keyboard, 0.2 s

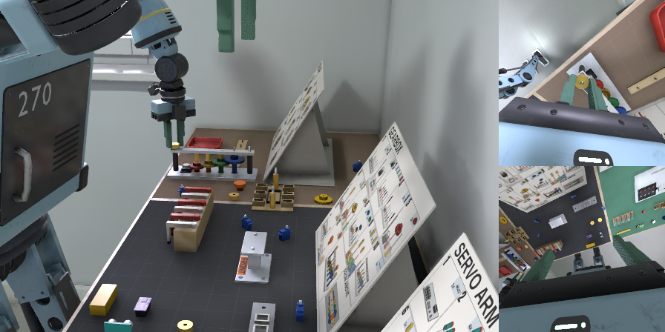R -16 121 857, 0 100 0, -24 0 -97, 110. L -204 506 1544, 0 100 1, 84 0 54, 23. Base. Camera 600, 0 35 94, 100 0 0

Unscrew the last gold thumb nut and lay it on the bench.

L> q21 x10
